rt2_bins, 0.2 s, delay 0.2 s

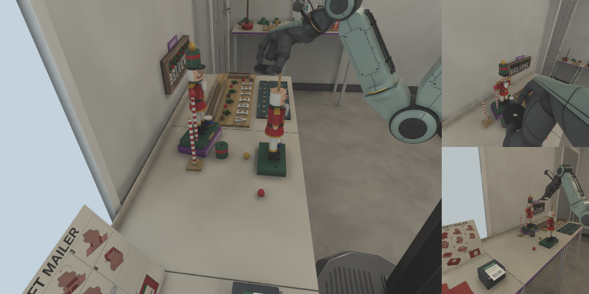R 553 -148 425, 45 25 -86, 50 -87 1, 32, tips 21 21 133, 21 91 134, 8 54 76, -14 51 68. Base. Camera 500 655 739, 19 -77 -61, -98 -21 -3

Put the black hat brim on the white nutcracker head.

0 112 109 128 127 128 100 217 128 128 128 128 128 128 128 128 128 128 128 128 128 128 128
